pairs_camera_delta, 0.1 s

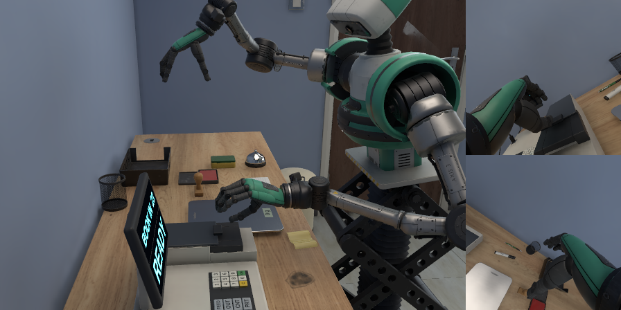R -130 -217 1238, 0 94 33, -100 3 -8, 96, tips 15 -12 123, 21 106 124, 4 106 125, -13 107 122, -28 104 102. L -14 134 1066, -76 63 16, 64 70 33, 35, tips 15 -22 124, 21 -72 126, 4 -72 125, -12 -72 122, -28 -75 109. Camera 626, 0 -94 -33

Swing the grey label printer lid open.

R: position x=+0 y=+0 z=+0 | L: position x=-2 y=+18 z=+8 rotation rx=-0.6 ry=-2.2 rz=+6.2 grip=-1 thumb thumb_x=+0 thumb_y=+0 thumb_z=+0 index index_x=+0 index_y=+0 index_z=+0 middle middle_x=+0 middle_y=+1 middle_z=+0 little little_x=+0 little_y=+0 little_z=+0
